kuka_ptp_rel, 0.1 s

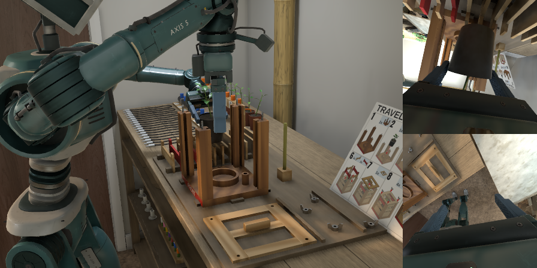R joints 126 56 -97 96 113 -110 43, 423 -299 395, -1 -1 -100, 0 -100 1, 110. L joints -22 79 14 96 142 -65 94, 410 365 186, 31 -83 -47, 94 35 0, 92. Torso joints 470. Base. Camera 409 -1089 638, -2 94 -33, 100 1 -4

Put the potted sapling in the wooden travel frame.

R: PTP_REL {A1 -0.21, A2 0.04, A3 -0.10, A4 0.09, A5 -0.14, A6 0.23, A7 -0.04}
L: PTP_REL {A1 -0.36, A2 -1.09, A3 0.22, A4 1.80, A5 -1.52, A6 0.53, A7 1.02}
L: GRIP(89.0)
SET_torso({t1 1.7})
